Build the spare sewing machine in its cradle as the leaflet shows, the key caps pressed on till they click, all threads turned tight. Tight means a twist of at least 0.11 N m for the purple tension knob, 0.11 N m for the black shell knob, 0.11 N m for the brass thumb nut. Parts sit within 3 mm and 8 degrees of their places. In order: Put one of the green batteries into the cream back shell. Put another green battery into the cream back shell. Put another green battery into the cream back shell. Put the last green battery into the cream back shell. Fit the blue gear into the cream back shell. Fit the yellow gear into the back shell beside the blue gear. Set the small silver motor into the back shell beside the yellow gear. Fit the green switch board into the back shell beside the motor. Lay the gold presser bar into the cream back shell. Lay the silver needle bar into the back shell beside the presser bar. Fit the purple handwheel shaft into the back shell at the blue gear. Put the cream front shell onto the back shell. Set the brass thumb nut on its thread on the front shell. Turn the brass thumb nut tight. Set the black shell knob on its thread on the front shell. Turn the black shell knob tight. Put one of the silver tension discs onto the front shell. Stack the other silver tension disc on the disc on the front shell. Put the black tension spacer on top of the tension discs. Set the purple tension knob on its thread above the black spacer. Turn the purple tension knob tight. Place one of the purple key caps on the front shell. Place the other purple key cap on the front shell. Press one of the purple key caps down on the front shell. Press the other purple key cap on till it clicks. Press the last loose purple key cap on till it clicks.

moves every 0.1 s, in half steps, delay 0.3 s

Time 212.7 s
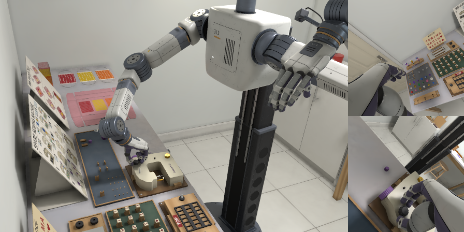C528 R464694519500600498564501576026t515527624i524567625m506567625r490541566l479539560e463615570 L566578430500600500585500553096t515512623i521394624m504394625r487393622l472396602e643589452

hold
hold
hold
R499500498502502499500t500504500i500495500m500495500
R499498498
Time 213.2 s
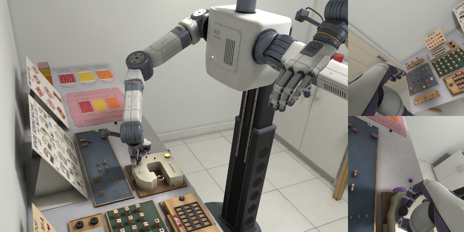C528 R464694519500600499516501599026t515527624i524567625m506567625r490541566l479539560e464612567 L567578430500600500585500553096t515512623i521394624m504394625r487393622l472396602e643589452

R499498498503502501500i500495500m500495500
R497500499503504501500t500500501i500495500m500495500
R498500501500504500500t500498500i500495500m500495500
R500500500i500494500m500500499
R500500500500504500500t500504499i500499499m500499499
